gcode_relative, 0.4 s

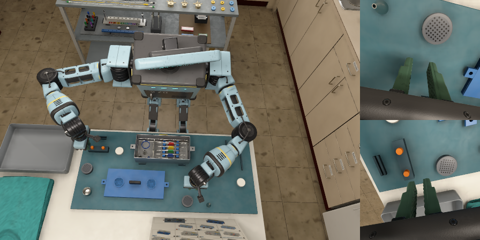R 407 -396 166, 1 0 -100, 100 0 1, 12. L 583 145 97, 0 -1 -100, -1 -100 1, 25. Base. Camera 892 14 1358, -48 4 -88, -2 100 5

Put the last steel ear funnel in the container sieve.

T2 G91 G1 X52.4 Y67.2 Z-7.6
